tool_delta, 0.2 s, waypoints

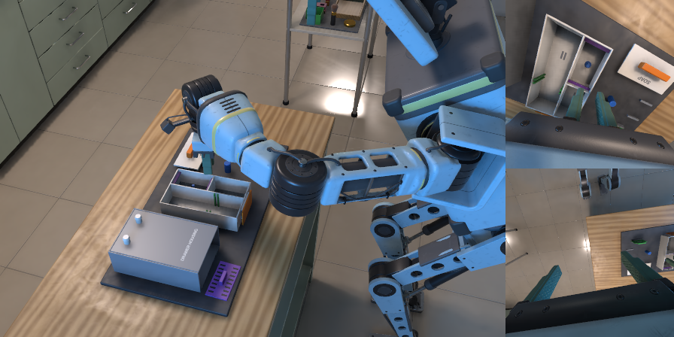R 147 645 1239, 0 100 0, -20 0 -98, 110. L -116 886 923, -1 100 -1, 6 1 100, 23. Base. Camera 981, -1 70 72, 100 1 0

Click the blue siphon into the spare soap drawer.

R500500500 L471557515500500470514 B499501500
